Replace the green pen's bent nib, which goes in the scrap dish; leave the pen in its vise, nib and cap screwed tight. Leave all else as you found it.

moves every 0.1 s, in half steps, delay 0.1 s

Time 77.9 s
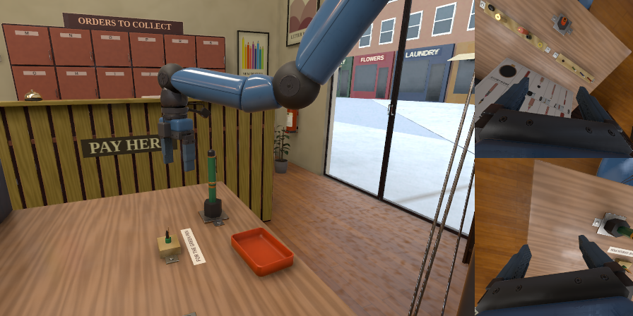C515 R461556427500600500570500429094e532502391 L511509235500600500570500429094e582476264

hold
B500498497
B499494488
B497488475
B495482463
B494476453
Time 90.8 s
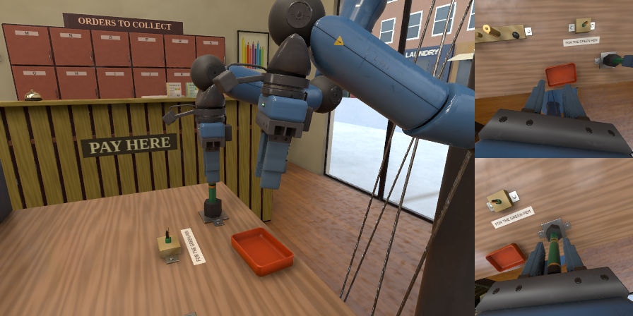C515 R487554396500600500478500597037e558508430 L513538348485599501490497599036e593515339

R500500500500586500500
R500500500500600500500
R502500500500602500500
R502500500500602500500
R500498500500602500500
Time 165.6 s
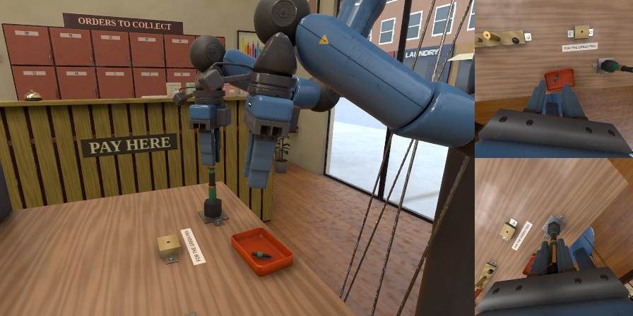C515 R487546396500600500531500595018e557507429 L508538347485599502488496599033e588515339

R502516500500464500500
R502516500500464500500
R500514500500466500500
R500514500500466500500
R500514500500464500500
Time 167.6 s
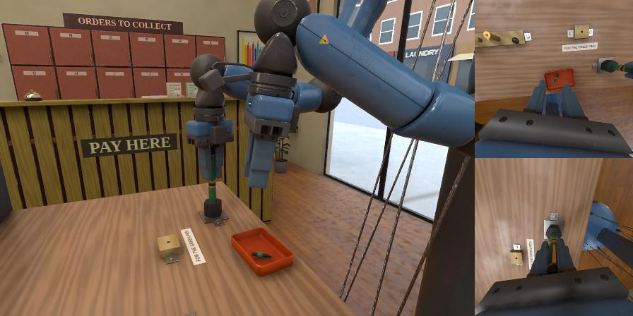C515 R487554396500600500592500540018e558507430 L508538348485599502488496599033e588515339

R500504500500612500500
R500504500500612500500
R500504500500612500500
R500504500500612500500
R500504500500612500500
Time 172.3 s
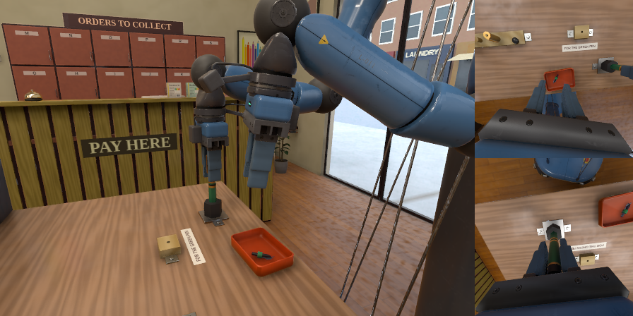C515 R487554396500600500543500410018e558508430 L508538347485599502488496599033e588515339

hold
hold
R500500500500548500500
R500500500500594500500
R500500500500608500500
R500500500500608500500
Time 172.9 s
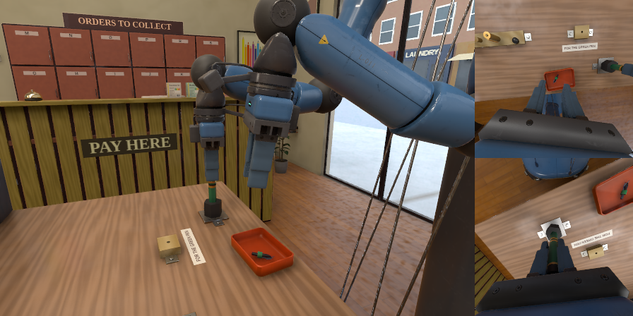C515 R487554396500600500499500400018e558508430 L508538347485599502488496599033e588515339

R500500500500610500500
R500500500500610500500
R500500500500610500500
R500500500500610500500
R500500500500610500500
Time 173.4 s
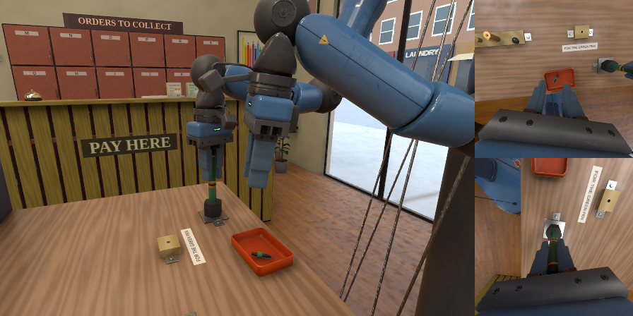C515 R487554396500600500413500451018e558508430 L508538347485599502488496599033e588515339

R500500500500610500500
R500500500500610500500
R500500500500610502500
R500500500500610502500
R500498500500602500519
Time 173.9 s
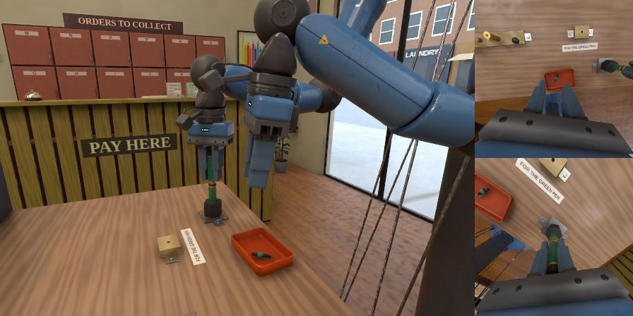C515 R487554396500600500414500550018e558508430 L508538347485599502488496599033e588515339

R498498500500564500500
hold
hold
R500500500
hold
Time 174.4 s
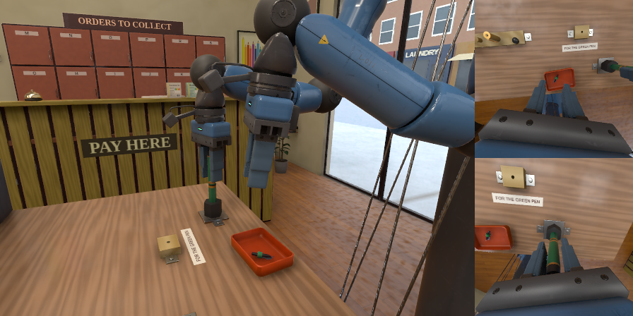C515 R487554396500600500439500579037e558507430 L508538347485599502488496599033e588515339

hold
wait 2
R500498500500454500500
R500498500500410500500
R500500500500394500500
R502500500500392500500
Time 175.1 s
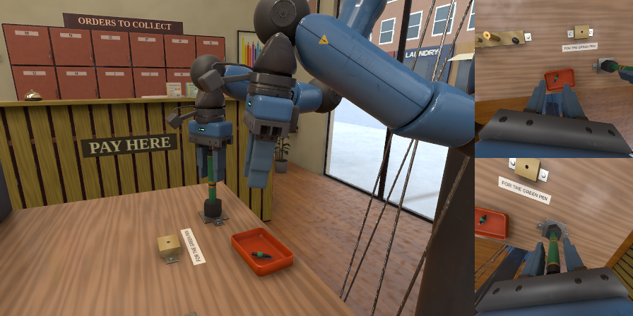C515 R487554396500600500411500546037e558508430 L508538347485599502488496599033e588515339

R502500500500392500500
R500500500500392500500
R500500500500390500500
R500498500500392500500
R500498500500392500500
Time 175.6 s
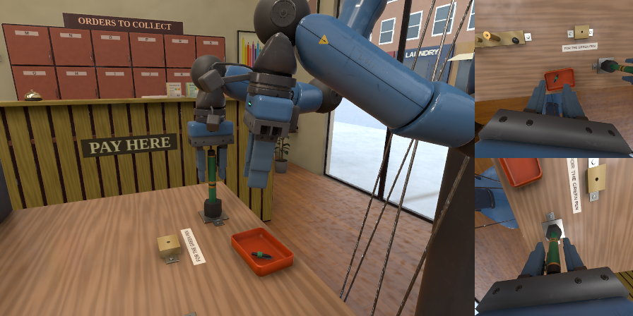C515 R487554396500600500415500447037e558508430 L508538347485599502488496599033e588515339

R502500500500392500500
R502500500500392500500
R500500500500392500500
R500500500500390500500
R500500500500392500500
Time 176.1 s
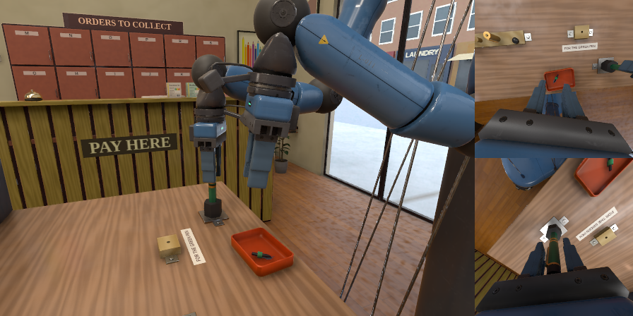C515 R487554396500600500501500400037e559508430 L508538347485599502488496599033e588515339

R500500500500392500500
R500500500500392500500
R502498500502394500500
R502498502502402500463
R500498500500438500500
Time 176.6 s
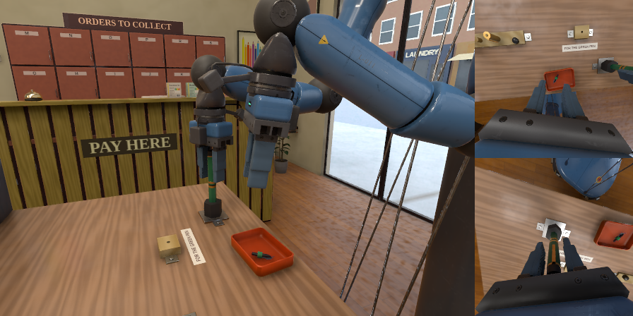C515 R487554396500600500586500448037e558508430 L508538348485599502488496599033e588515339

R500500500500476500500
hold
hold
hold
hold
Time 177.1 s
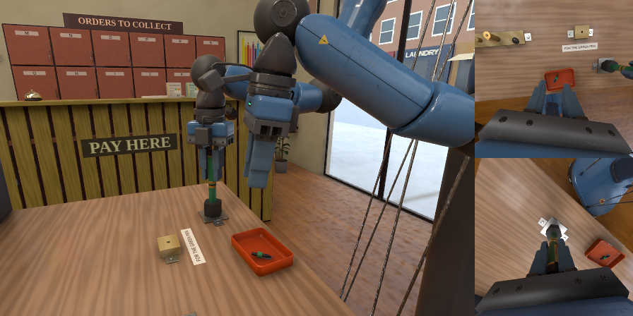C515 R487554396500600500594500466018e558508430 L508538347485599502488496599033e588515339

hold
hold
hold
hold
hold
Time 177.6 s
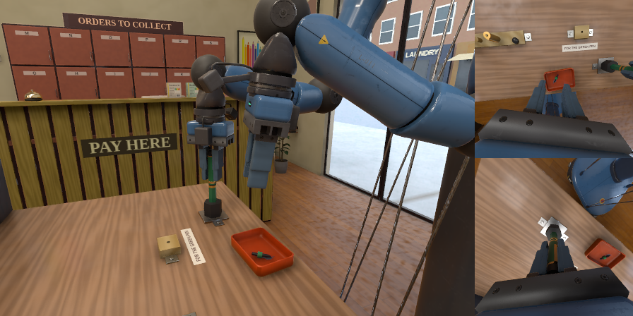C515 R487554396500600500594500465018e558508430 L508538347485599502488496599033e588515339

R502498502
hold
R502500502500500500500
hold
R500500502500506500500
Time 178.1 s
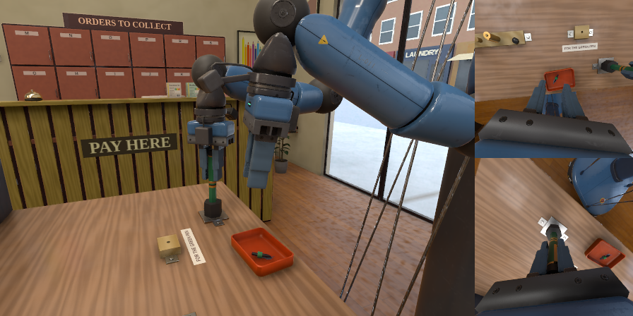C515 R487554396499600500594500465018e559508430 L508538347485599502488496599033e588515339

R500500502500544500500
R502500502500586498500
R502500500500606498500
R502500500500608498500
R502500502500608498500
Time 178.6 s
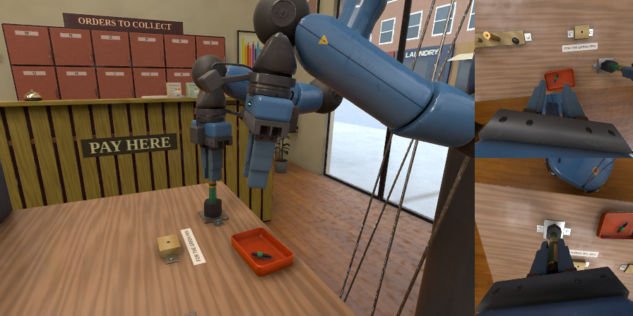C515 R487554396499600499546500411018e559508430 L508538347485599502488496599033e588515339

R502500502500608498500
R502500500502610498500
R502500500502608498500
R502498500500608500500
R502498502500610500500
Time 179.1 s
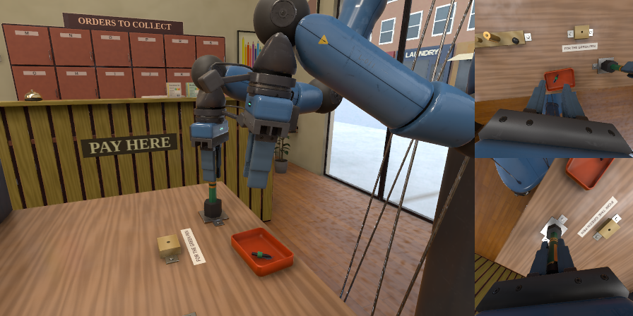C515 R487554396499600500447500415018e559508430 L508538347485599502488496599033e588515339

R502498500500608498500
R502498500500608498500
R502498500500608500500
R502498500500608500500
R502500500500608500500
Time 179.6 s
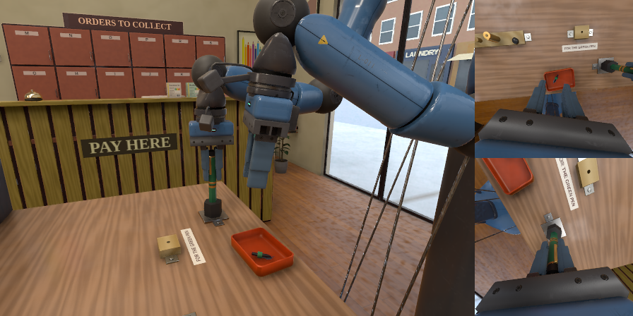C515 R487554396500600500400500501018e559508430 L508538348485599502488496599033e588515339

R500500500500610500500
R500500500500610500500
R500498500500600500500
R500498500500562500500
R500498500500524500500
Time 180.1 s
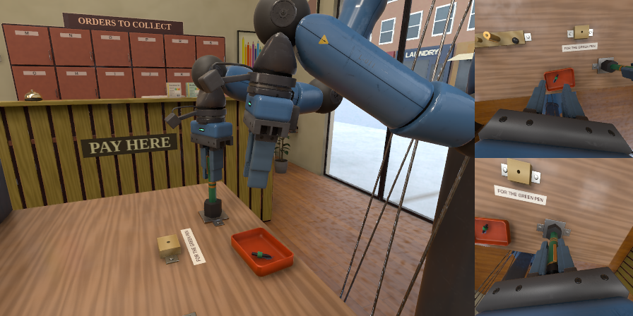C515 R487554396500600500437500578018e559508430 L508538348485599502488496599033e588515339

hold
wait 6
R500498500500502500527
hold
hold
hold
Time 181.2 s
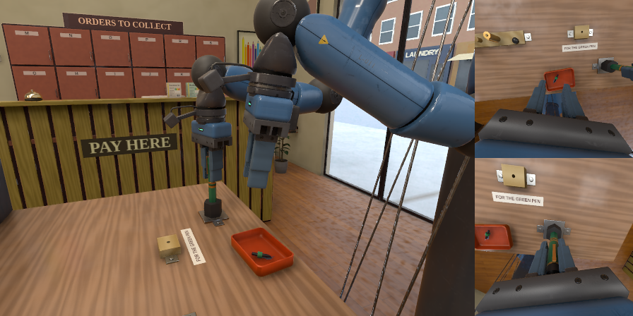C515 R487554396500600500439500579034e559508430 L508538347485599502488496599033e588515339

hold
hold
R500490500500500502525
R500476500498500504500
R502452500497500504500
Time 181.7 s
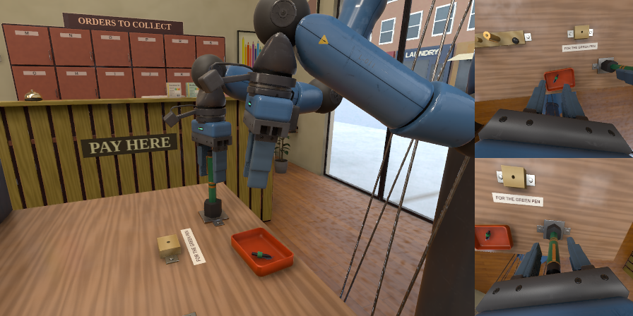C515 R487553396499600500439499579066e559508430 L508538347485599502488496599033e588515339

R502428500497500504500
R499416506495502511500
R494414517492504517500
R487434542492510517500
R476466571495518511500
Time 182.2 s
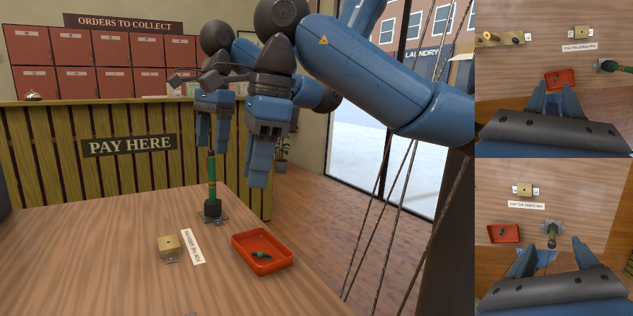C515 R486532399488599494441498581070e560508432 L508538347485599502488496599033e588515339

R472490584498522504500
R473500578500520500500
R479502559502516498500
R485500540502512500500
R493498523
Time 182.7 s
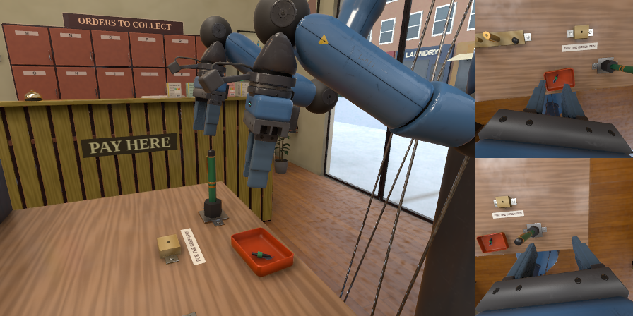C515 R480530418485599495456497590070e558508437 L508538348485599502488497599033e588515339

R497498508
hold
hold
hold
hold
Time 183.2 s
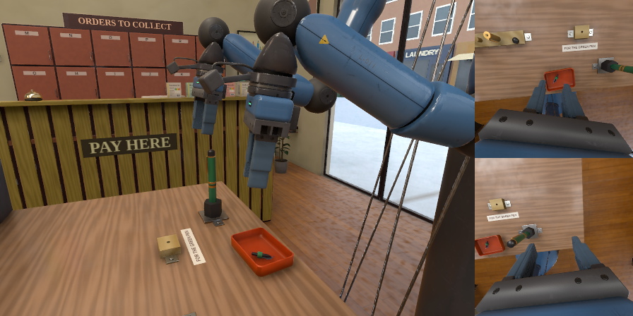C515 R479530420484599496457497590070e557508438 L508538347485599502488496599033e588515339

hold
hold
hold
hold
hold
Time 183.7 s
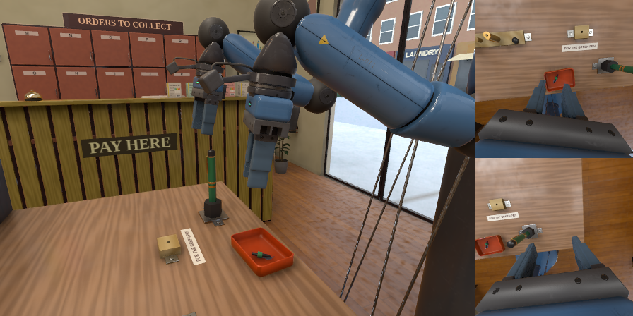C515 R479530420484599496457497590070e557508438 L508538347485599502488496599033e588515339

done
